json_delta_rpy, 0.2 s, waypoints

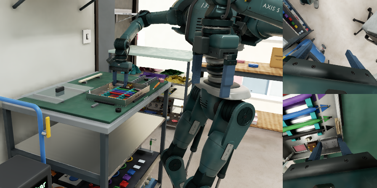R 355 -321 874, 2 1 -100, 72 -69 0, 53. L 360 478 1089, 0 0 -100, 0 100 0, 110. Base. Camera 725 993 1251, -34 -89 -30, -94 34 4

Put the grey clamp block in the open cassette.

{"right": {"position": {"x": 0.1, "y": -0.1, "z": 3.9}, "rotation": {"roll": 0.3, "pitch": 0.3, "yaw": 0.0}}, "left": {"position": {"x": 0.1, "y": 0.0, "z": 0.1}}, "base": {"forward": 0.2, "left": 0.2, "turn_left": 0.0}}
